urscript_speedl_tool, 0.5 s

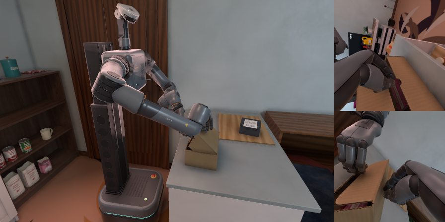R 184 417 789, 29 92 26, 20 -33 92, 0, tips 17 41 123, 24 52 125, 6 51 124, -13 51 121. L 102 476 859, 58 80 -16, 29 -2 96, 0, tips 17 -43 123, 24 -55 124, 6 -51 125, -13 -50 121. Base. Camera 597, -1 37 93, 100 1 0

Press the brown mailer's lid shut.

speedl(in_tool([0.041, -0.009, 0.031, 0.00, 0.00, 0.00]), a=5) # right
rq_move(255) # right
set_thumb([0.000, 0.000, 0.000]) # right
set_index([0.000, 0.000, 0.000]) # right
set_middle([0.000, 0.000, 0.000]) # right
set_ring([0.000, 0.000, 0.000]) # right
speedl(in_tool([0.010, 0.001, -0.006, 0.00, 0.26, 0.00]), a=5) # left
rq_move(255) # left
set_thumb([0.000, 0.000, 0.000]) # left
set_index([0.000, 0.000, 0.000]) # left
set_middle([0.000, 0.000, 0.000]) # left
set_ring([0.000, 0.000, 0.000]) # left
set_base([0.000, 0.000, 0.000])
